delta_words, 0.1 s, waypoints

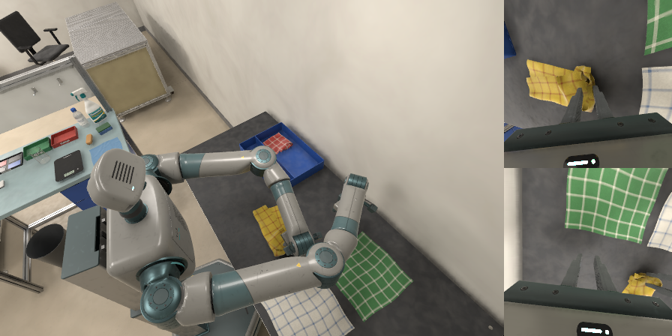R 252 1056 531, -5 100 -4, -82 -7 -57, 30. L 9 1117 452, -19 93 33, 47 38 -79, 26. Base. Camera 1150, -10 77 63, 99 13 0

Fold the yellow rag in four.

R away 1 tipaway 0 L right 2 near 4 tipaway 0 B500499500
